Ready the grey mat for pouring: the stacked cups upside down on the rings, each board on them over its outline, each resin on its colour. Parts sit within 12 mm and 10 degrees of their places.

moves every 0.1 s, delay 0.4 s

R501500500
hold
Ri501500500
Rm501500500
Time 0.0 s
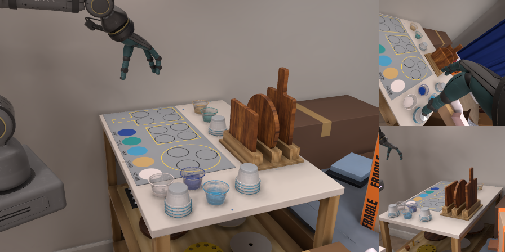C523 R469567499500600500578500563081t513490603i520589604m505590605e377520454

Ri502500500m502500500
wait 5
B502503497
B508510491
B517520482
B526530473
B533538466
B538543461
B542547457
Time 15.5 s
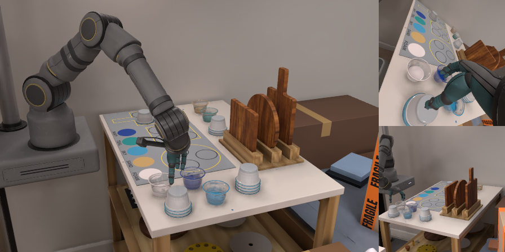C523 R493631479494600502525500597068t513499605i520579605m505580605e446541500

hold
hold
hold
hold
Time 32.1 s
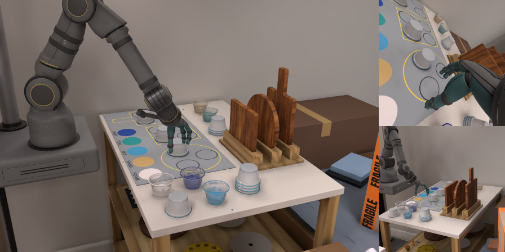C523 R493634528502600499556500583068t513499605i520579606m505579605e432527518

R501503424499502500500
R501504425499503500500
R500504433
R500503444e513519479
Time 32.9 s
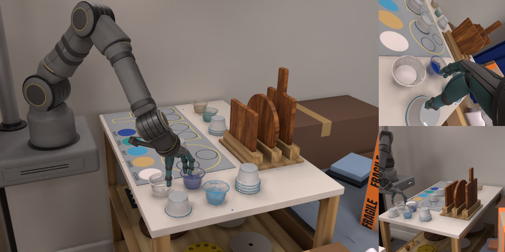C523 R494636482503600498560500580068t513499605i520579606m505579605e442536502

hold
hold
R501510500
R501520501
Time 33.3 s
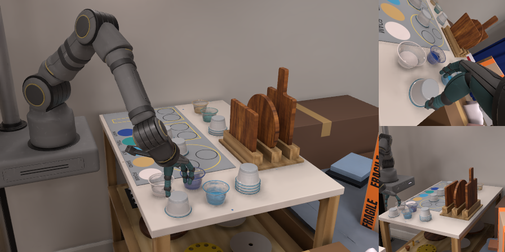C523 R494636473502600498560500580068t513499605i520579606m505579605e444539499

R501529501
R500531501
R500523501
hold
hold
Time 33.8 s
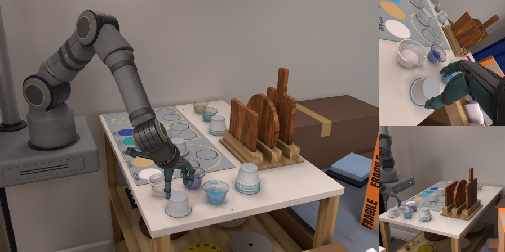C523 R495638472503600498560500580068t513499605i520579606m505579605e445540498

hold
hold
hold
Rt500504500i500496500m500495500
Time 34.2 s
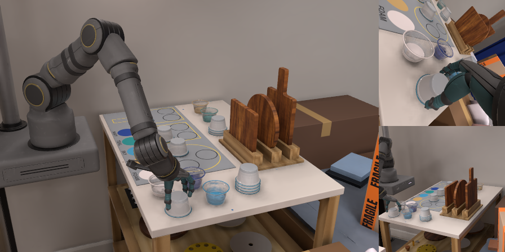C523 R495646473502600498560500580068t513499605i520579606m505579605e448544496

Rt500510500i500490500m500489500
Rt500510500i500489500m500489500
Rt500509500i500496500m500495500
Rt500499500i500501500m500500499
Rt500504500i499500500m500498499
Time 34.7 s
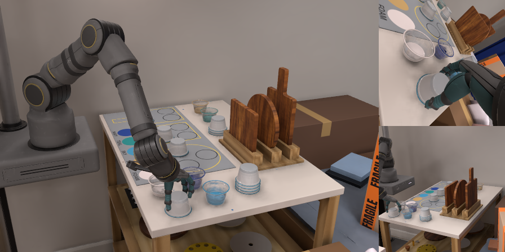C523 R495647473503600498561500580064t513501605i520577606m505577605e448545496

Rt500507500i499497500m500496499
hold
R501493500i500496500m500495500
R501479500t501507500
R501463504
R501448510
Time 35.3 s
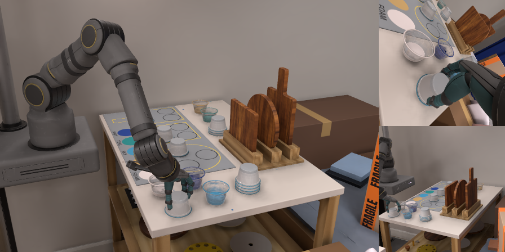C523 R495647473503600498561500580054t513505605i520572606m505572605e448545496

R502449524500499500500
R504461543500498500500
R506477561500497500500
R508488572500496500500
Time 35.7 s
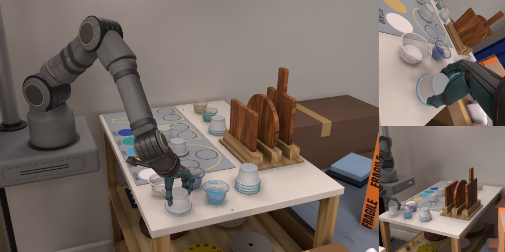C523 R495642473503600498561500580053t513506605i520571606m505571605e446542497

R508495577500496500500
R508498579500496500500
R508500580501496500500
R508502579501496500500t499508500
